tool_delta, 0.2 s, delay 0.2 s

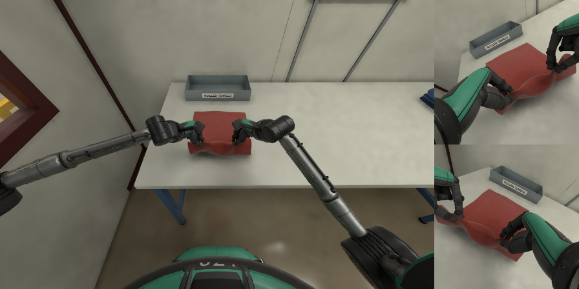R 75 453 395, -31 95 4, -8 -7 99, 0, tips 15 36 125, 24 52 126, 6 51 127, -10 43 56, -22 42 51. L -67 459 393, 31 95 4, -9 7 -99, 1, tips 17 -34 125, 26 -49 125, 5 -51 127, -11 -43 56, -22 -42 51. Base. Head 0 46. Camera 1340, 0 77 64, 100 0 0

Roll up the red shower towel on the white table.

R500499500499500500499t506544474i494478489m498477485r500500500l500500500 L501502499501500500499t501473490i495512495m500514492r500500500l500500500
